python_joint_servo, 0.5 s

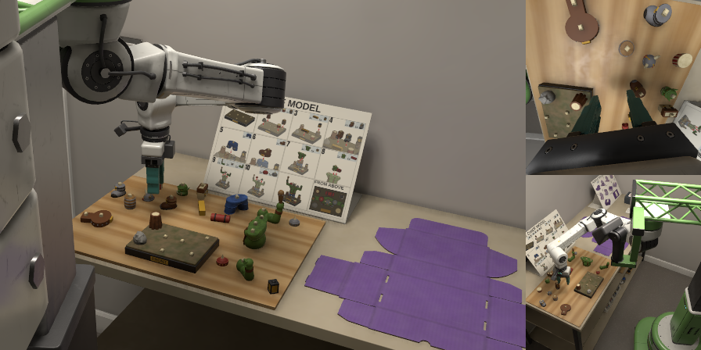R joints 56 76 -109 96 -107 74 -42, 761 -35 945, 0 0 -100, 100 -5 0, 47. Torso joints 572. Base. Camera -626 -253 1651, 90 -3 -43, 0 -100 7
arm.servo_j([0.973, 1.327, -1.895, 1.677, -1.859, 1.291, -0.738])
arm.gripper.move(0.047)
torso.move(0.572)
base.move(0.000, 0.000, 0.000)

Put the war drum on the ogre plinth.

arm.servo_j([0.709, 1.285, -1.796, 1.192, -1.771, 1.265, -0.890])
